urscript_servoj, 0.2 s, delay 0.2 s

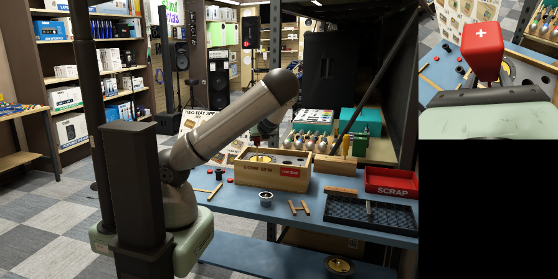R joints 77 52 71 114 -8 12 -57, 602 -101 227, 66 44 -60, 56 -83 1, 42. Torso joints 547. Base. Camera -688 -463 655, 86 40 -31, 40 -91 -4
servoj([1.3478, 0.9026, 1.2305, 1.9981, -0.1413, 0.2166, -1.0018])
rq_move(158)
set_torso([0.547])
set_base([0.000, 0.000, 0.0000])

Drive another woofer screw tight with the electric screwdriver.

servoj([1.3567, 0.8946, 1.2463, 1.9818, -0.1423, 0.2613, -1.0065])
rq_move(180)
set_base([0.000, 0.000, 0.0003])
